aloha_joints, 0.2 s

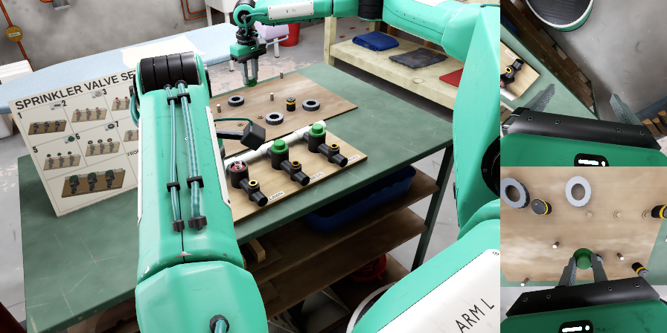R joints 94 47 -98 65 -86 86 -133, 722 -440 116, 2 -1 -100, 50 87 0, 29. L joints 103 59 -86 115 103 -101 58, 500 286 240, 0 0 -100, 0 100 0, 110. Torso joints 515. Base. Camera 256 620 629, 34 -72 -61, -93 -37 -8
[1.804, 1.030, -1.506, 2.015, 1.795, -1.755, 1.010, 1.00, 1.647, 0.825, -1.706, 1.136, -1.504, 1.502, -2.313, 0.26, 0.515, 0.000, 0.000, 0.000]

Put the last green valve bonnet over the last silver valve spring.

[1.804, 1.030, -1.506, 2.015, 1.795, -1.755, 1.010, 1.00, 1.655, 0.818, -1.695, 1.284, -1.507, 1.513, -2.159, 0.17, 0.515, 0.000, 0.000, 0.000]
